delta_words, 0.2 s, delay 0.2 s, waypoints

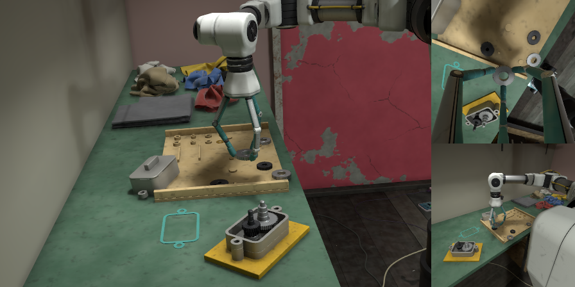R 33 498 1186, 0 100 0, 99 0 -10, 46, tips 0 -27 199, 25 16 199, -27 16 199. Base. Camera 608, -3 37 93, 100 8 0

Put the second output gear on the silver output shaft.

R right 11 up 14 near 114 ccw 2 close 14t500510498i486493497m514492496 B500501500
